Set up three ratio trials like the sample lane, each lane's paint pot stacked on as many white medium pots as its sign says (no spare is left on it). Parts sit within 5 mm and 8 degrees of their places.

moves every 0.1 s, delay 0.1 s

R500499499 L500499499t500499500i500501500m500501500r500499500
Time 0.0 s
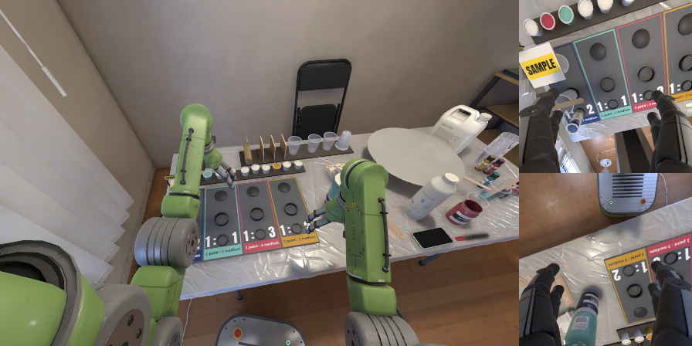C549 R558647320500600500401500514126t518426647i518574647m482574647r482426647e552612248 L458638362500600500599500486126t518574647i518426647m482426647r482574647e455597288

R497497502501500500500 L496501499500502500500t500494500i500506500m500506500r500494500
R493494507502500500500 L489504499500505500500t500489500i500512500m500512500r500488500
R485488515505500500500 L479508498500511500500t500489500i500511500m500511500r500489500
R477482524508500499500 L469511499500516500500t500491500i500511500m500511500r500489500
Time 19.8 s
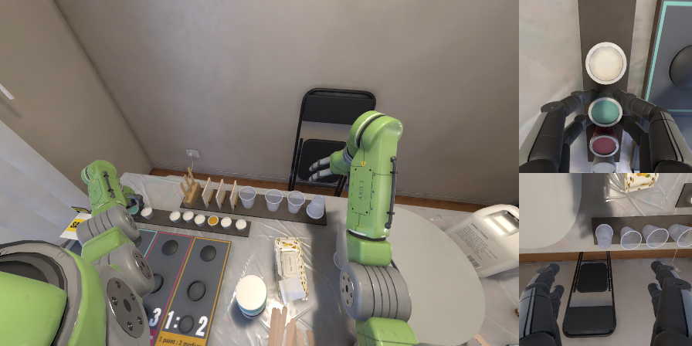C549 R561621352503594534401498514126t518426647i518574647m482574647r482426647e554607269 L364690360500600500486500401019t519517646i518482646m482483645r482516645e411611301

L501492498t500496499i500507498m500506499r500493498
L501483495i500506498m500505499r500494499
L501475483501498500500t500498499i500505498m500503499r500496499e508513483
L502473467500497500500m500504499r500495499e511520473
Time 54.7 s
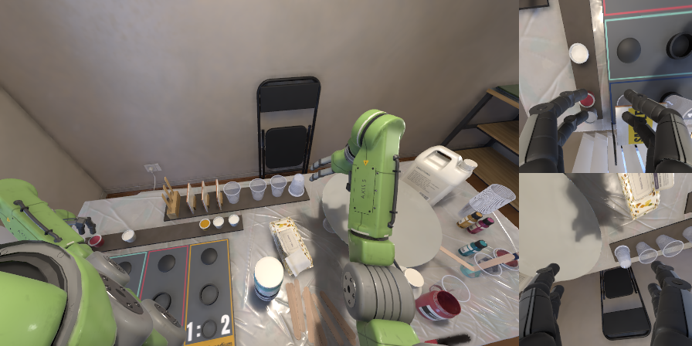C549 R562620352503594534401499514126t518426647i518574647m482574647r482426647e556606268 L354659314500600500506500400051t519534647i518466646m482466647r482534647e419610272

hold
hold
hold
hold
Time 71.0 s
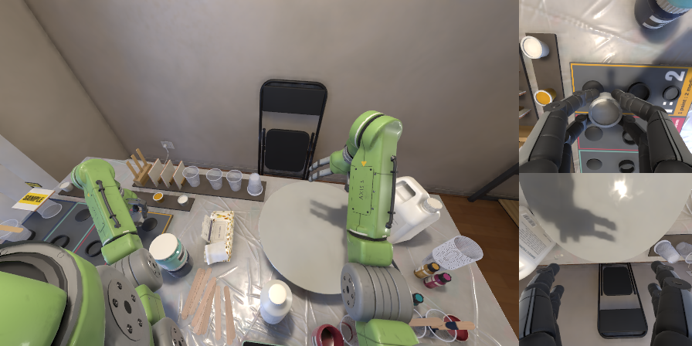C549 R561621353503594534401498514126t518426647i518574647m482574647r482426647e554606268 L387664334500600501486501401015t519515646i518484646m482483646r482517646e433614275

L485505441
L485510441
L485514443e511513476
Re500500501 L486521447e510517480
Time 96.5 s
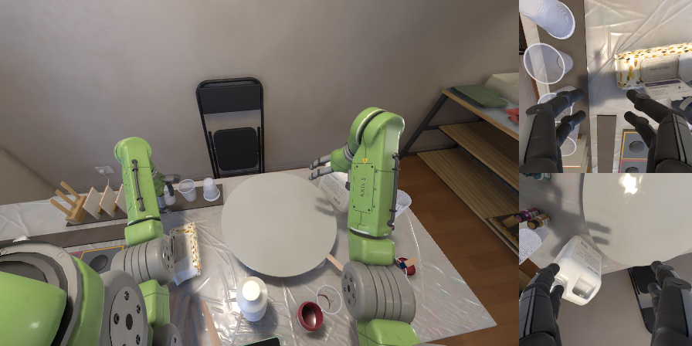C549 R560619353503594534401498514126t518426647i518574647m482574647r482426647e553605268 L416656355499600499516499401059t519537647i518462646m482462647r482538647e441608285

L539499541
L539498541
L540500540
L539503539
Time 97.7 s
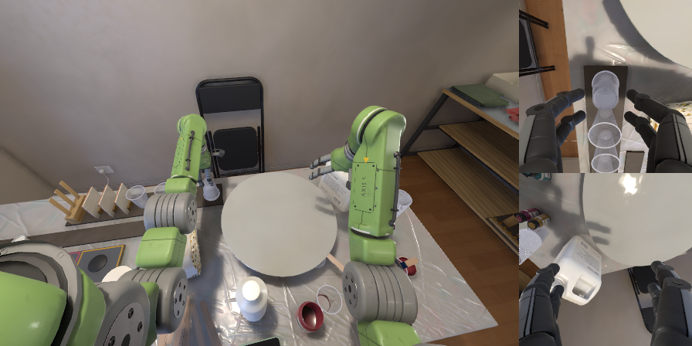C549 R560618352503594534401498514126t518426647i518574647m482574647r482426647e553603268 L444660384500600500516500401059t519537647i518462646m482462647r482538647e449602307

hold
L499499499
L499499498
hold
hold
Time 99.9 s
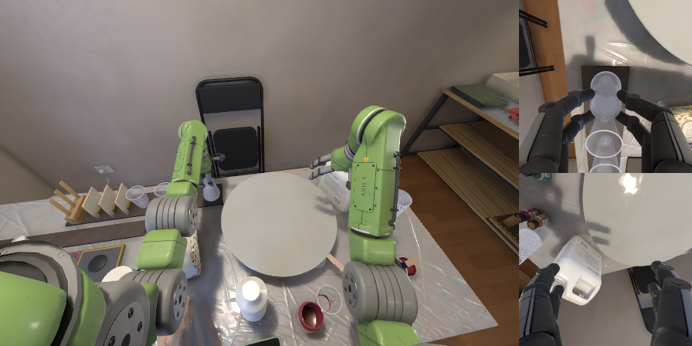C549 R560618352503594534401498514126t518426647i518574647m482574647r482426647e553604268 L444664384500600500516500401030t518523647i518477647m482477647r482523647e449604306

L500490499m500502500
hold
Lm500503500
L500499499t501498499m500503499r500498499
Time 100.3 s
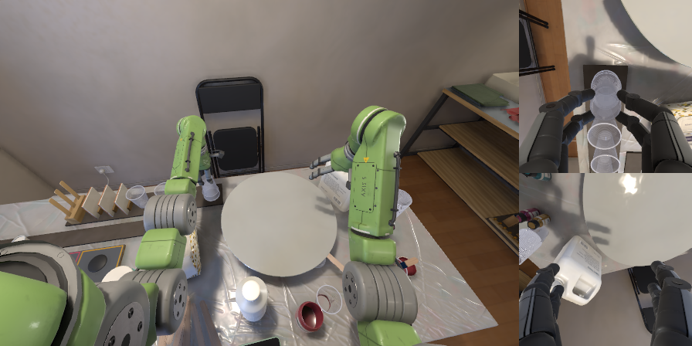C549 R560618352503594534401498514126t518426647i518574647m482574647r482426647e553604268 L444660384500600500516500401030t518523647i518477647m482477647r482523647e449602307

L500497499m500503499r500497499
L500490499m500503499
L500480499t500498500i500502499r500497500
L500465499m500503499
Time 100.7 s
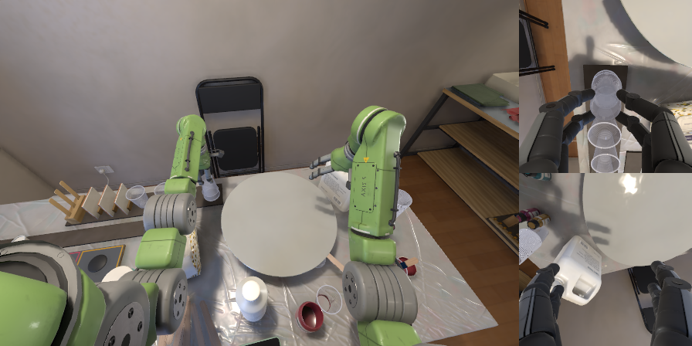C549 R560618352503594534401498514126t518426647i518574647m482574647r482426647e553604268 L444659384500600500516500401029t519522646i518477647m482477647r482523646e449602307

L499455497r500496500
L493458491i500503500
L484470482
L473484471t499498500m500504499r500496499
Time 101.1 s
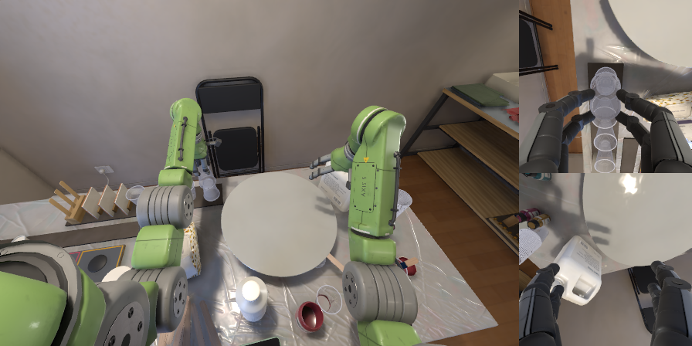C549 R560618352503594534401498514126t518426647i518574647m482574647r482426647e553604268 L442642382500600501516501401029t519522647i518477647m482477647r482523647e448593304

L465493464
L461502460i500503499
L460506459t500498499
L461509459
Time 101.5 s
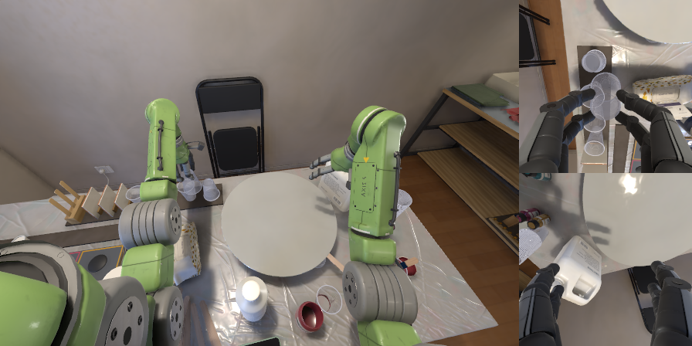C549 R560618352503594534401498514126t518426647i518574647m482574647r482426647e553603268 L428640368500600501516501401028t518522647i518478647m482477647r482522647e443596292

L461510459
L461513459
L462516460r500496498
L465522463
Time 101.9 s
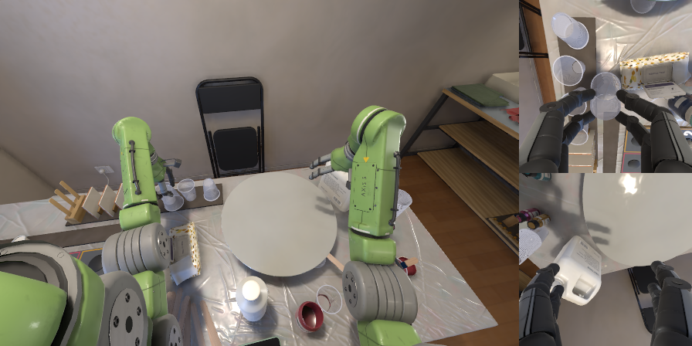C549 R560618352503594534401498514126t518426647i518574647m482574647r482426647e553604268 L412645352500600501516501401028t518522647i518478647m482477647r482522647e439601280

L470526468499500500500m500505499
L480526478r500496499
L490521489t500498499i500503499
L497512496
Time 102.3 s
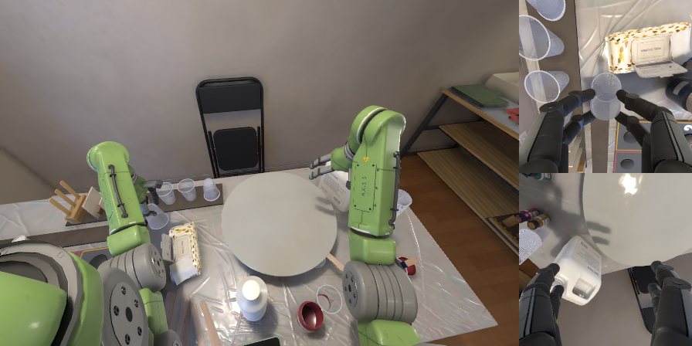C549 R561618353503594534401498514126t518426647i518574647m482574647r482426647e554604268 L401655341501600500516500401028t518522647i518478647m482478647r482522646e438608275

hold
hold
hold
L501499499
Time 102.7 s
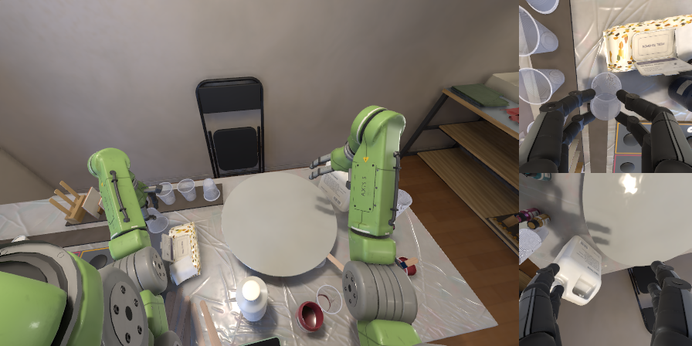C549 R560618353503594534401498514126t518426647i518574647m482574647r482426647e553604268 L400657340500600500516500401028t518522646i518478647m482478647r482522646e438608274

hold
L501499499
Lr500495500
L501499499t500498500
hold
L501499499r500495499
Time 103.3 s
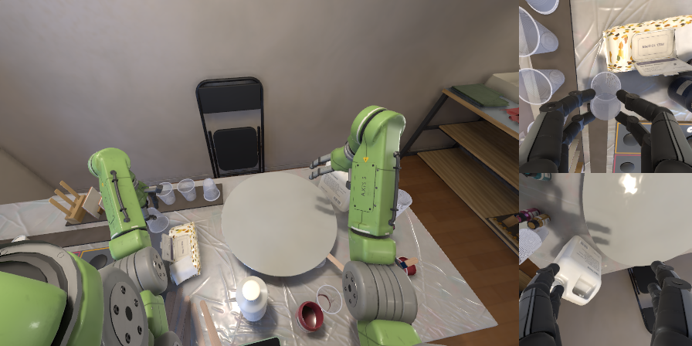C549 R560618353503594534401498514126t518426647i518574647m482574647r482426647e554604268 L401657340500600500516500401028t518522646i518478647m482478647r482522647e438608274

hold
B500501500
Li500502499 B499502500
Lr500495498 B499504500
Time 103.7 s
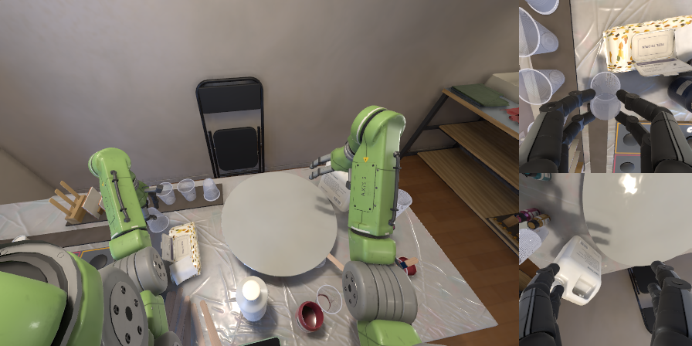C549 R560618353503594534401498514126t518426647i518574647m482574647r482426647e553604268 L401657340500600500516500401028t518522647i518478647m482478647r482522647e438608274

B498505500
Lt500497499 B498506500
B498507500
Li500503499 B498509500
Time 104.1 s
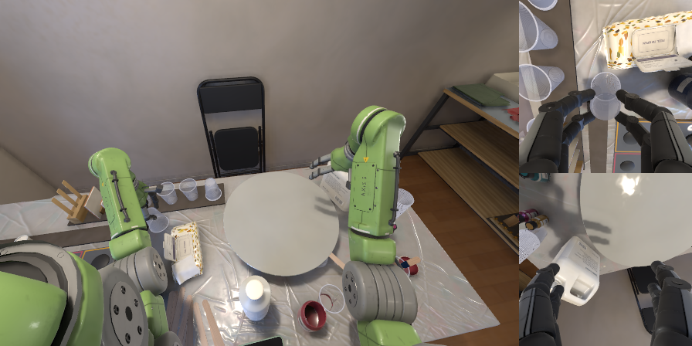C549 R560618353503594534401498514126t518426647i518574647m482574647r482426647e554604268 L401657340500600500516500401028t518522647i518478646m482478647r482522647e439608274

Lt500498500 B497510500
Lm500505499 B497510500
B497510500
B497510500
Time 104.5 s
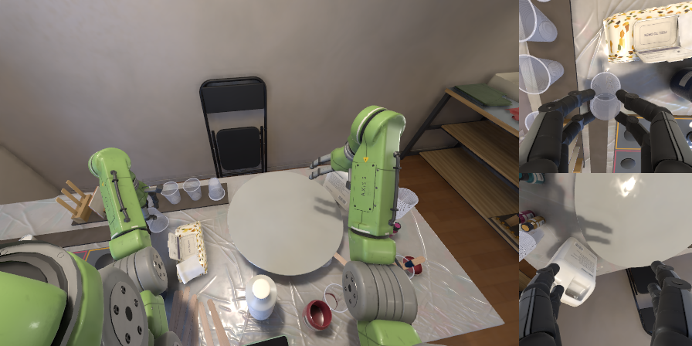C549 R561618353503594534401498514126t518426647i518574647m482574647r482426647e554604268 L401657340500600500516500401028t518522647i518478646m482478647r482522647e439608274

Lr500496498 B496510500
B497510500
B497510500
Lt500499499r500496499 B497509500
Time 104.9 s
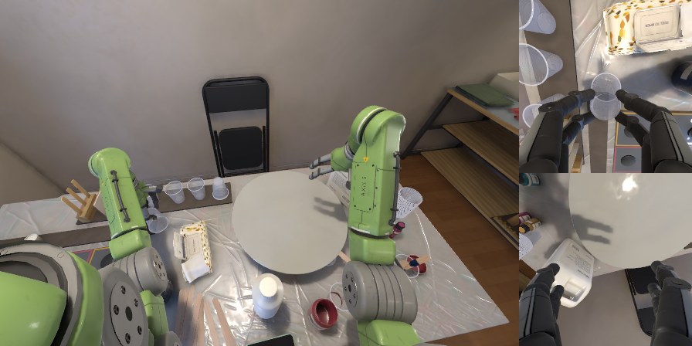C549 R560618353503594534401498514126t518426647i518574647m482574647r482426647e554604268 L401657340500600500516500401028t518522647i518478646m482478647r482522646e439608274

Li500503500 B497507500
Lm500505498 B498506500
Li500503500 B499505500
B499503500
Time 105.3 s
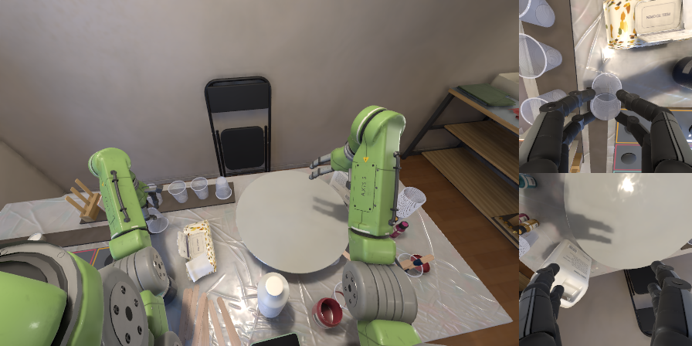C549 R561618353503594534401498514126t518426647i518574647m482574647r482426647e554604268 L401657340500600500516500401028t518522646i518478647m482478646r482522646e438608274

hold
Lm500505499 B500501500
B500502500
Lr500495500 B499503500
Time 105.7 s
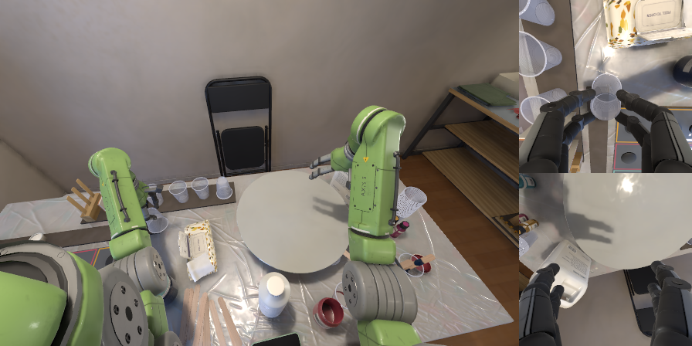C549 R560618353503594534401498514126t518426647i518574647m482574647r482426647e553604268 L401657340500600500516500401028t518522646i518478647m482478646r482522646e438608274

B498504500
B498506500
Li500502499 B498508500
B498509500
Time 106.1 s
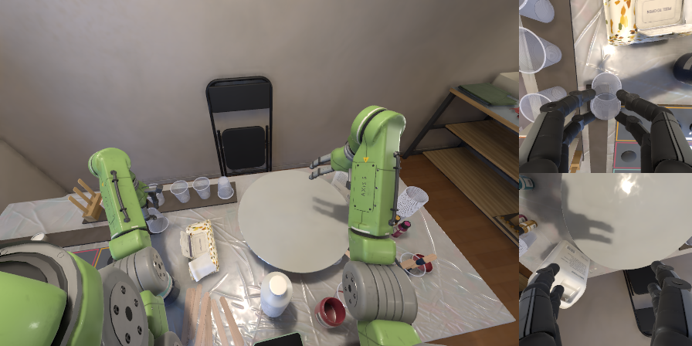C549 R560618353503594534401498514126t518426647i518574647m482574647r482426647e554604268 L401657340500600500516500401028t518522646i518478647m482478647r482522647e438608274

Lt500498500 B497509500
B497510500
B497510500
Lr500496498 B497510500
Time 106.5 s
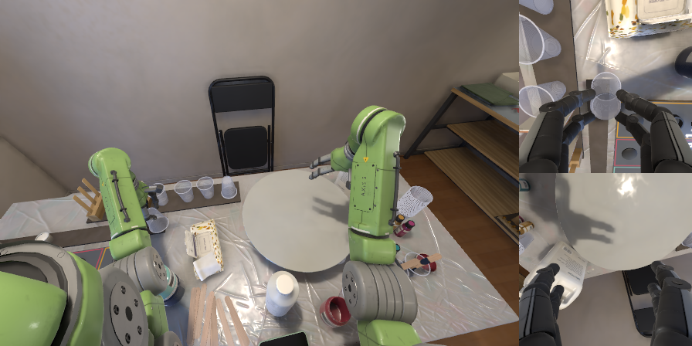C549 R560618353503594534401498514126t518426647i518574647m482574647r482426647e553604268 L401657340500600500516500401028t518522647i518478646m482478646r482522647e438608274

B497510500
B497510500
Lt500498499i500502500 B497509500
Lm500504499 B497508500
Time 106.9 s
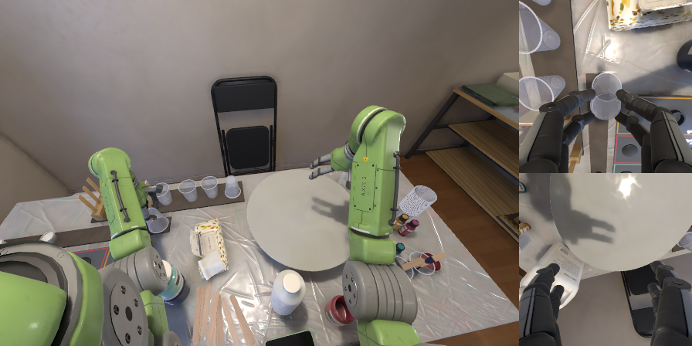C549 R561618353503594534401498514126t518426647i518574647m482574647r482426647e554604268 L401657340500600500516500401028t518522647i518478646m482478646r482522646e438608274

B498507500
B498506500
B498505500
Lr500496499
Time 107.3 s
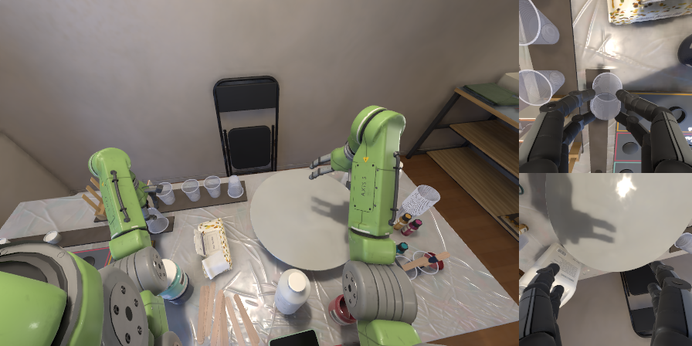C549 R561618353503594534401498514126t518426647i518574647m482574647r482426647e554604268 L401657340500600500516500401028t519522646i518478647m482478647r482522646e438608274

Li500502499 B500502500
hold
B499502500
B499503500
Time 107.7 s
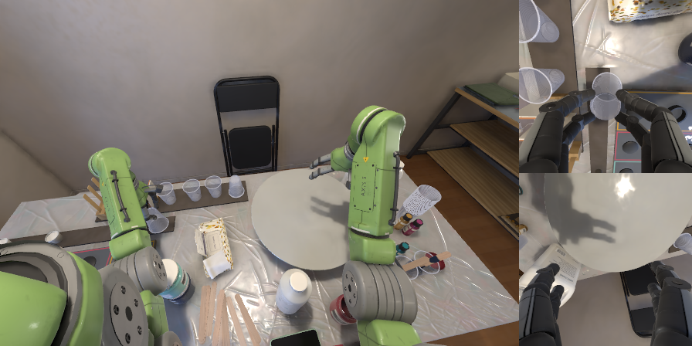C549 R560618353503594534401498514126t518426647i518574647m482574647r482426647e554604268 L401657340500600500516500401028t519522646i518478647m482478647r482522646e438608274

B498506500
B498508500
Lt500499500 B497509500
B497509500
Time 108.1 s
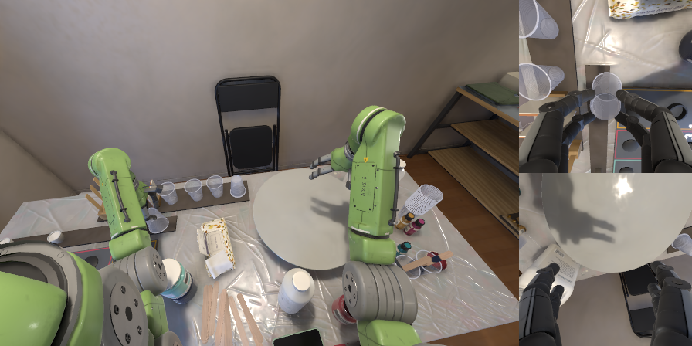C549 R560618353503594534401498514126t518426647i518574647m482574647r482426647e553604268 L401657340500600500516500401028t519522646i518478646m482478647r482522646e438608274

Lr500496500 B497510500
B497510500
B497510500
Lr500496499 B497509500
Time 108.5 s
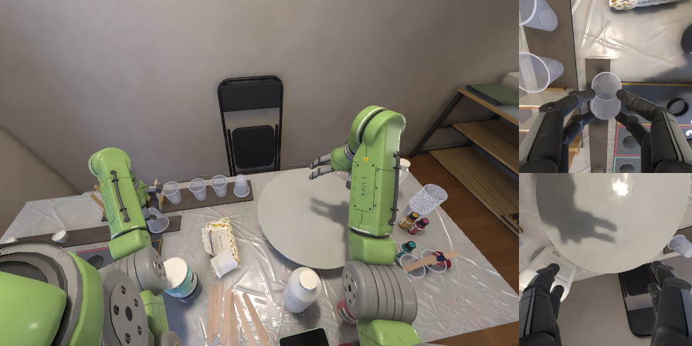C549 R560618353503594534401498514126t518426647i518574647m482574647r482426647e554604268 L401657340500600500516500401028t519522647i518478646m482478647r482522647e438608274

Li500502500 B497509500
B498508500
B498506500
B499504500
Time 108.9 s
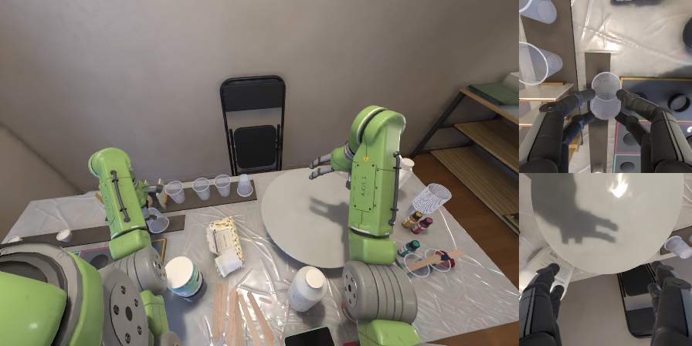C549 R561618353503594534401498514126t518426647i518574647m482574647r482426647e554604268 L401657340500600500516500401028t519522647i518478647m482478647r482522647e439608274

Lr500496498 B499503500
hold
hold
L500499498
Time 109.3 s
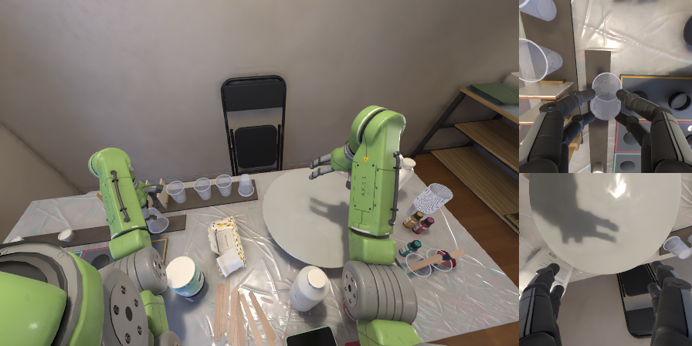C549 R561618353503594534401498514126t518426647i518574647m482574647r482426647e554604268 L401657340500600500516500401028t519522647i518478647m482478647r482522646e438608274

L499499493m500503499
L496500485
L492501473r500496499
L488502462
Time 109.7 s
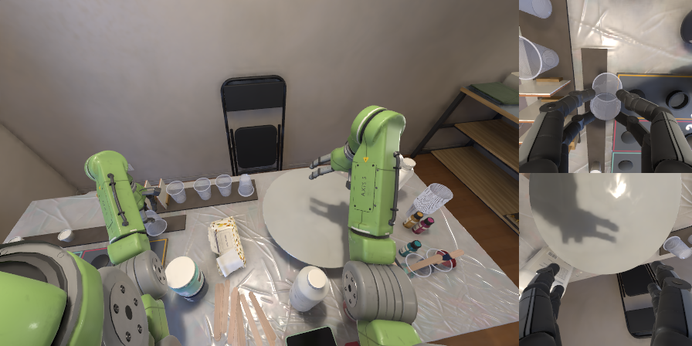C549 R560618352503594534401498514126t518426647i518574647m482574647r482426647e553604268 L399657335500600500516500401028t519522647i518478647m482478647r482522646e439609270

L485503455
L485504455
L488507461
L491511470
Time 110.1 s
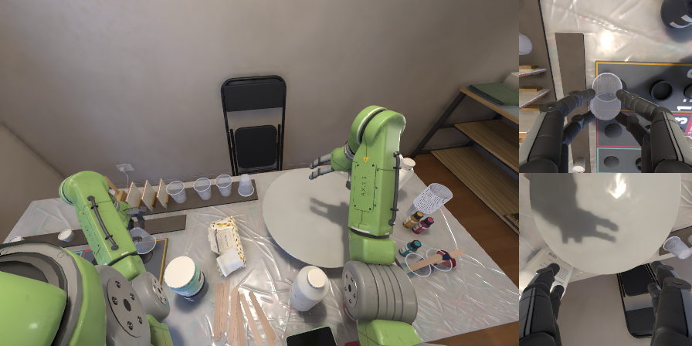C549 R560618353503594534401498514126t518426647i518574647m482574647r482426647e553604269 L393659318500600501516501401028t519522647i518478647m482478646r482522646e443611260

L495513482t499498499
L498512492r500496500
L499507498i500503499
Lm500504500
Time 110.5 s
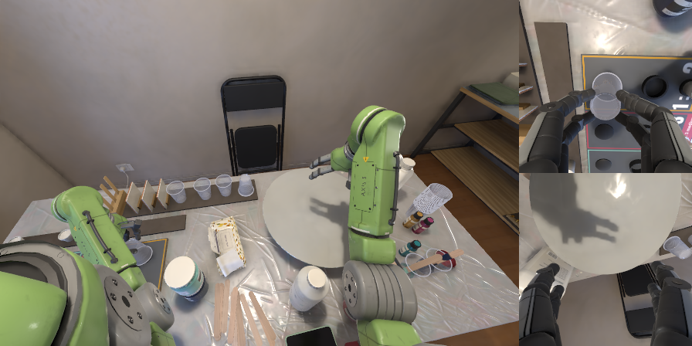C549 R560618353503594534401498514126t518426647i518574647m482574647r482426647e553604269 L392664313500600500516500401028t518522646i518478647m482478647r482522647e444614258

Lt500498500
Li500502499
Lr500497499
Lm500504499
L500503500501500501500m500504498
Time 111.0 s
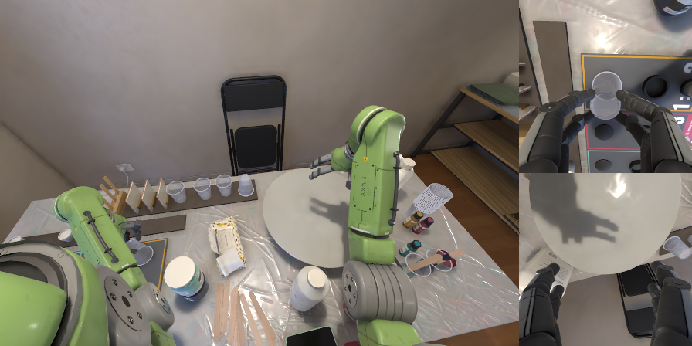C549 R560618353503594534401498514126t518426647i518574647m482574647r482426647e553604268 L391664313500600500516500401028t518522647i518478646m482478647r482522647e444614258

L499507500502500501500t501499499
L500509499
L500508499501500501500m500504499
Lt500498500r500496498
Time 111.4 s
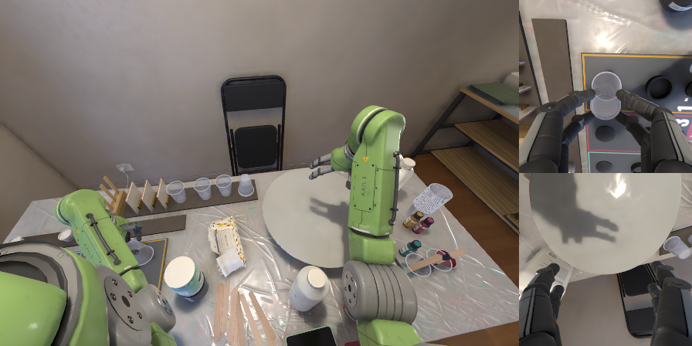C549 R560618353503594534401498514126t518426647i518574647m482574647r482426647e553604268 L391667314499600502516502401028t519522646i518478646m482478646r482522647e444615257

hold
Li500502500
hold
Lt500502500i500499500m500501499r500500499
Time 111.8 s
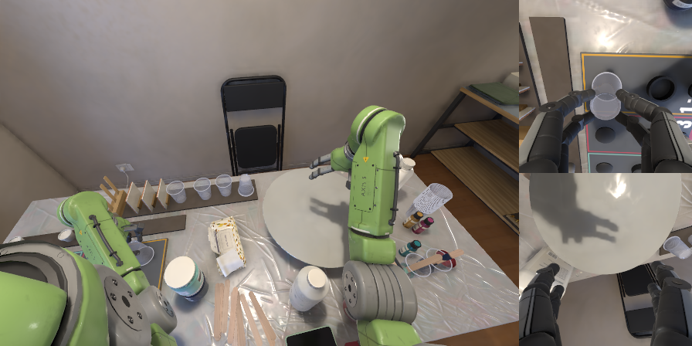C549 R560618353503594534401498514126t518426647i518574647m482574647r482426647e553604268 L391668314498600502516502401028t519522647i518478647m482478647r482522646e445616257

Lt500509500i500493500m500494499r500506499
Lt499516500i500485500m500486500r500514500
Lt500515500i500484500m500484500r500515500
Lt500508500i500490500r500510501
L501498499t500502500i500496500m500495500
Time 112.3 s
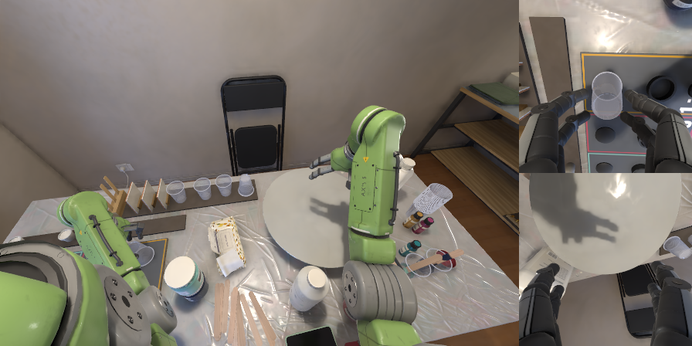C549 R560618353503594534401498514126t518426647i518574647m482574647r482426647e554604268 L391668314498600502516502401055t518536647i518466647m482467646r482533646e445616257

L501497499
L500494499
L501490500
L505481506
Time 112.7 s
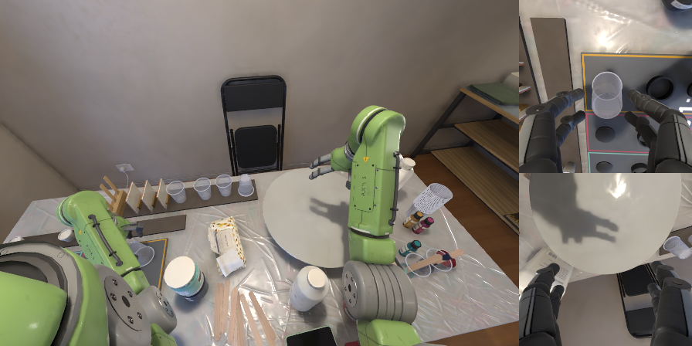C549 R560618353503594534401498514126t518426647i518574647m482574647r482426647e553604268 L391666314498600502516502401061t518539647i518462647m482462646r482538647e445615257

L511475514
L520478528
L527485539
L532492545500500499500
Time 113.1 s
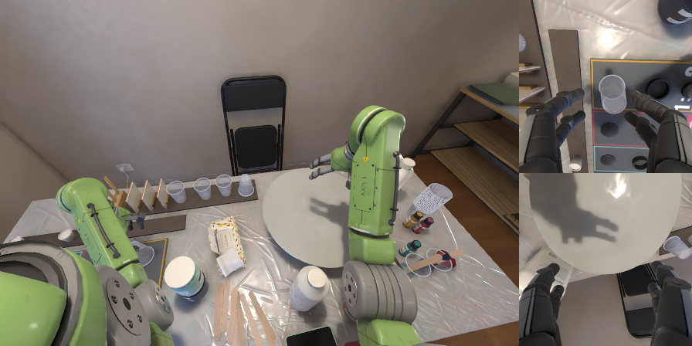C549 R560618353503594534401498514126t518426647i518574647m482574647r482426647e553604269 L395659320498600502516502401061t518539647i518462647m482462646r482538647e444611260

L533496545500500499500
L534499544
L536499543
L538499541
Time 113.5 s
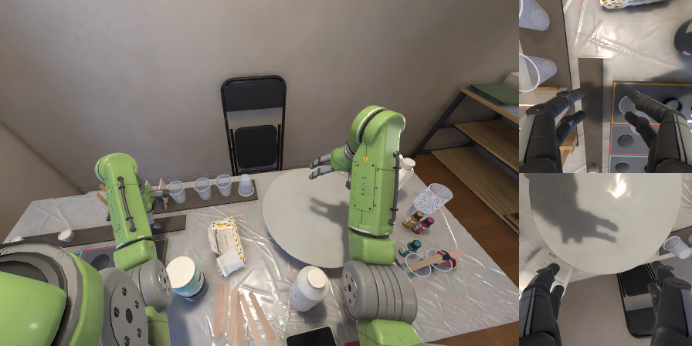C549 R560618353503594534401498514126t518426647i518574647m482574647r482426647e554604268 L409657338499600501516501401061t518538647i518462647m482462646r482538647e443608269

L539498540
L541499539
L542499538500500499500
L544499535
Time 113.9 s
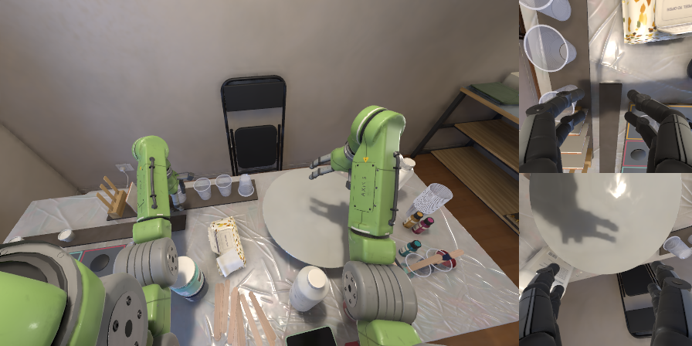C549 R560618353503594534401498514126t518426647i518574647m482574647r482426647e553604268 L427657357499600501516501401061t518538647i518462647m482462646r482538647e445604284

L545498533
L546498532
L547498531
L548499528
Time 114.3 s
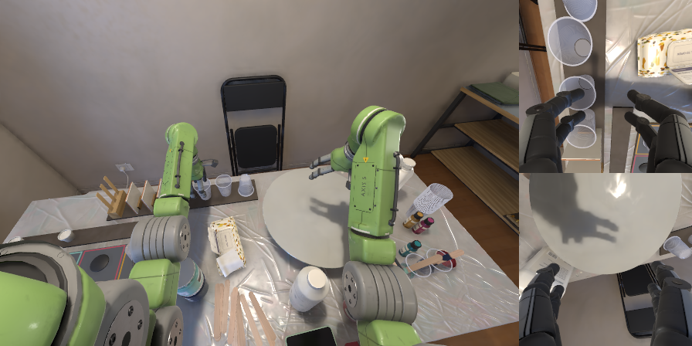C549 R560618352503594534401498514126t518426647i518574647m482574647r482426647e553604268 L445656371499600500516500401061t518538647i518462647m482462646r482538647e451600296

L550499526
L550499525
L551499524
L550502522
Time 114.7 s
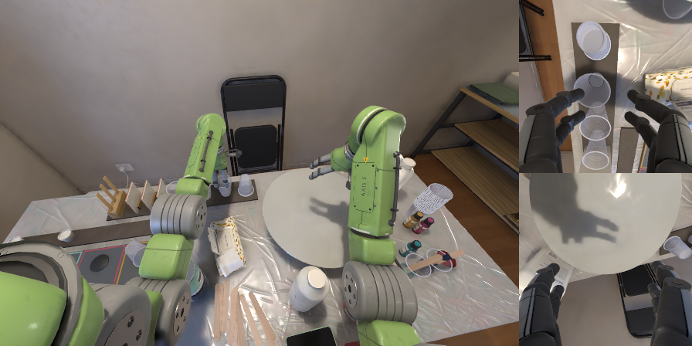C549 R560618352503594534401498514126t518426647i518574647m482574647r482426647e553604268 L466656383499600500516500401061t518538647i518462647m482462646r482538647e460595307

L548505520501500499500
L534509514
L520511508
L507509502
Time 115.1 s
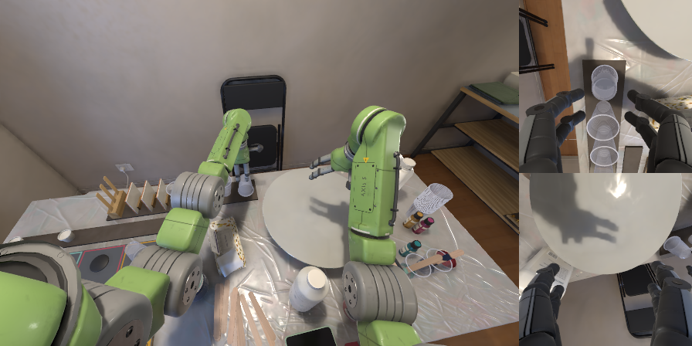C549 R560618352503594534401498514126t518426647i518574647m482574647r482426647e553604268 L482658390499600500516500401061t518538647i518462647m482462646r482538647e466592314

Le500523503
Le499522502
Le500522502
hold
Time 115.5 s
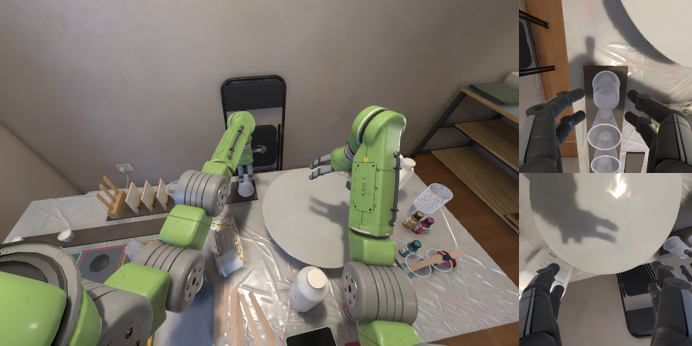C549 R560618352503594534401498514126t518426647i518574647m482574647r482426647e553604268 L484660391500600500516500401061t518538647i518462647m482462646r482538647e467592315

Le500521503
Le499521503
L498499499
Le499521503
Le499521503
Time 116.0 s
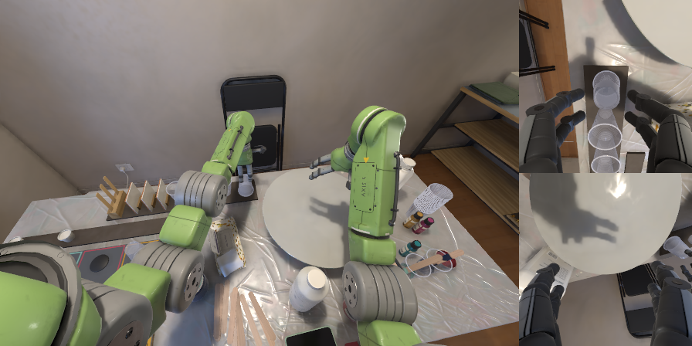C549 R560618352503594534401498514126t518426647i518574647m482574647r482426647e553604268 L483661391500600500516501401061t518538647i518462647m482462646r482538647e467592315

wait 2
L500504497t500494500i500506500m500506500r500494500
L500508496t500489500i500511500m500511500r500489500e500507501
L500512497499500500500t500488500i500512500m500512500r500488500
L500513498m500507500r500493500
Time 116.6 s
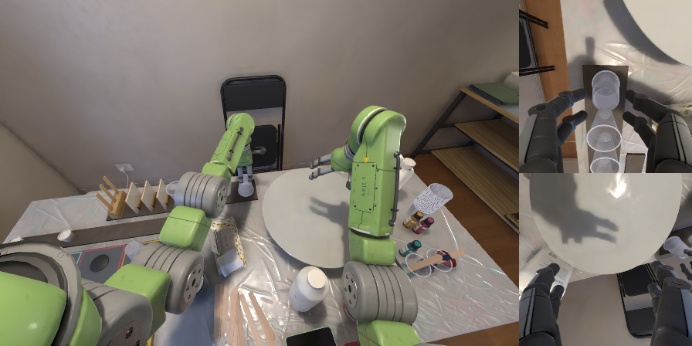C549 R560618352503594534401498514126t518426647i518574647m482574647r482426647e553603268 L484662390500600500516500401046t518530647i518469647m482469646r482531647e467594315

L500511499t500497499i500504499m500504499r500496499
L500509498t500498500i500502500m500501500r500498500
L500504498t500499500
Lt500498500i500503500m500502500r500497500
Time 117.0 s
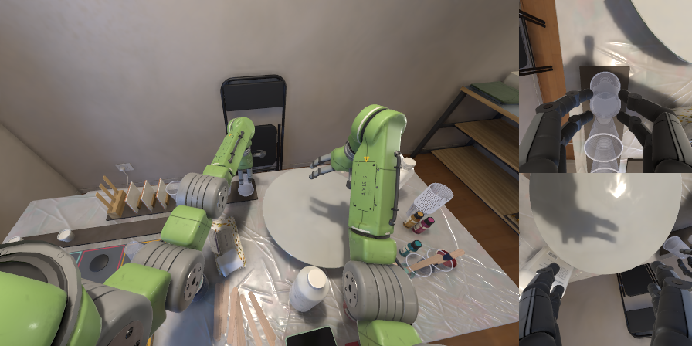C549 R560618352503594534401498514126t518426647i518574647m482574647r482426647e553603268 L484667390500600499516500401034t518525646i518475646m482474646r482525646e467595315

Lt500498500i500502500m500501500r500498500e499510499
Li500502500m500502500r500498500
Lt500498499i500503499m500502499r500497499
L500498499t500498499i500504499m500503499r500496499
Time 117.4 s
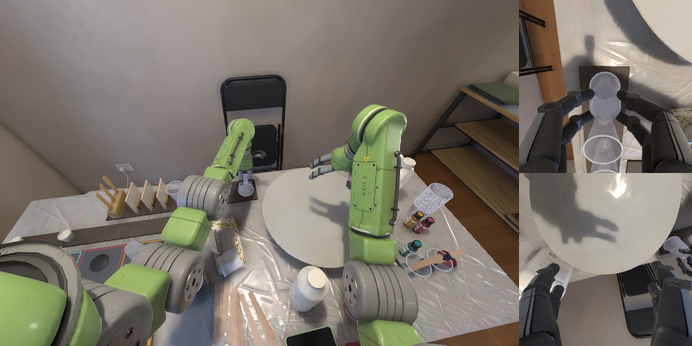C549 R560618352503594534401498514126t518426647i518574647m482574647r482426647e553603268 L484667390500600500516500401031t518523647i518476647m482475646r482524647e467597315

L500493499
L500487499m500502500
L500484499
L499485498
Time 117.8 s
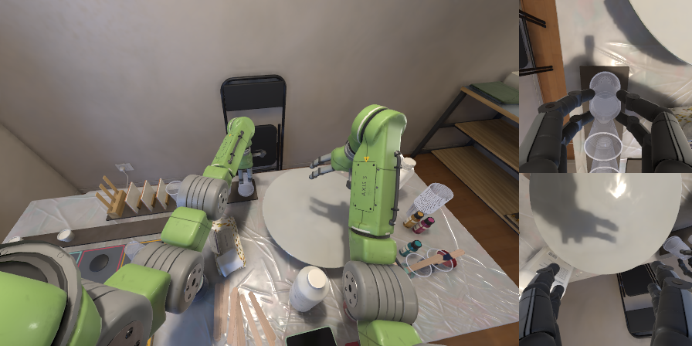C549 R560618352503594534401498514126t518426647i518574647m482574647r482426647e553603268 L484664390500600500516500401029t518522646i518477646m482476646r482523646e467595314

L500490498
Le499509500
L500499499
hold
